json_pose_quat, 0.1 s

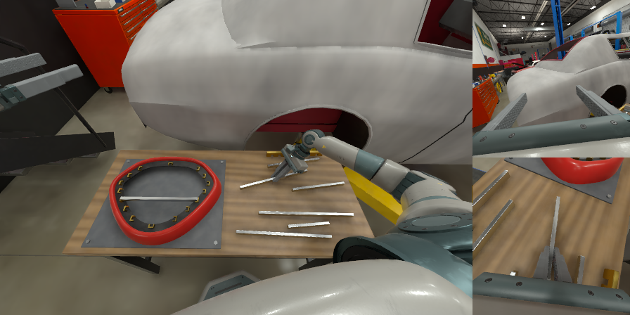R 512 -340 14, 1 48 -88, 100 -2 0, 12. L 674 255 545, 73 -68 -7, -68 -73 -1, 128. Base. Camera 128 -24 732, 60 -19 -77, -30 -95 0
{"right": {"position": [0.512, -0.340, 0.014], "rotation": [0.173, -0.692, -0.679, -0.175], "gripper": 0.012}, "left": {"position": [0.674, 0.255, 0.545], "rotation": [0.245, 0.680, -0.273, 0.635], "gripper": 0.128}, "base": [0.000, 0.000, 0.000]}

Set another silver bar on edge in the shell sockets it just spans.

{"right": {"position": [0.512, -0.340, 0.028], "gripper": 0.000}}
